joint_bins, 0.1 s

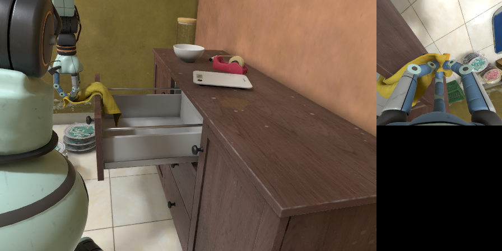R joints -55 45 93 -14 36 -22, 270 455 736, 0 1 -100, 2 100 1, 5, tips 0 -7 146, 8 9 146, -10 6 146. Torso joints 193. Camera -176 -478 1115, 69 59 -43, 68 -73 9

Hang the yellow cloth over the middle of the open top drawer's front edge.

129 132 127 127 125 129 63 128 128 128 128 128 128 128 128 128 128
